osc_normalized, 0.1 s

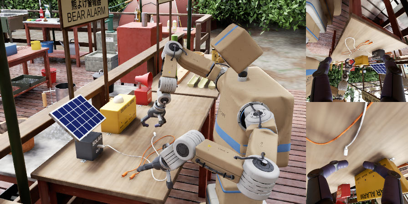R 404 -304 62, 28 -39 -88, 94 28 18, 32, tips 0 -28 130, 0 21 130. L 377 253 161, 16 -76 -63, 98 21 0, 126, tips 0 75 146, 0 -74 147. Base. Camera 416 1303 811, -1 -93 -35, -100 2 -1

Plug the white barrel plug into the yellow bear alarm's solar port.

[-0.041, -0.054, -0.025, -0.047, 0.076, -0.099, 0.58, 0.000, 0.014, 0.002, 0.000, 0.000, 0.000, 0.000, 0.000, 0.000, 0.000, 0.000, 0.000, -1.00, 0.000, 0.000, 0.000, 0.000, 0.000, 0.000, 0.000, 0.000, 0.000]
